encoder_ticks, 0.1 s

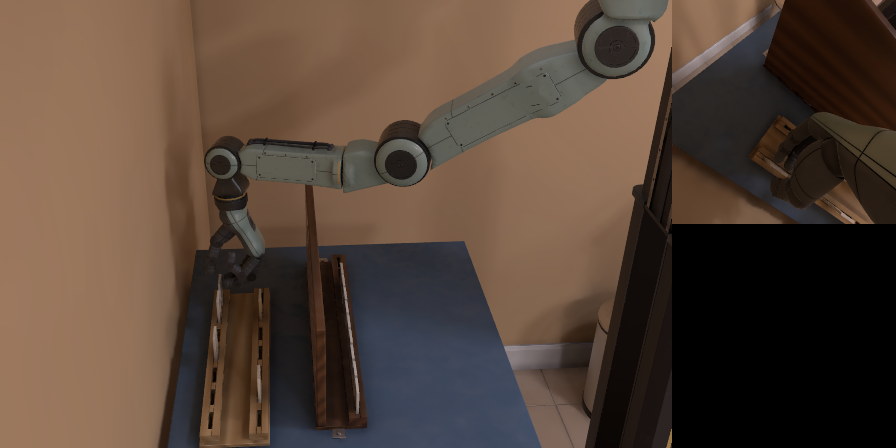R joints 14 49 41 4 -94 166, 757 -161 92, 56 7 -83, -83 5 -56, 22, tips 19 35 148, 31 76 150, 8 76 150, -14 48 80. Torso joints 765. Camera 616 1314 1060, -6 -86 -50, -100 6 0
2208,2602,2518,2094,979,3934,22,19,35,148,31,76,150,8,76,150,-14,48,80,765

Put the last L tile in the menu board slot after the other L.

2209,2608,2469,2094,1021,3931,15,19,37,148,31,72,150,8,71,150,-14,48,80,765
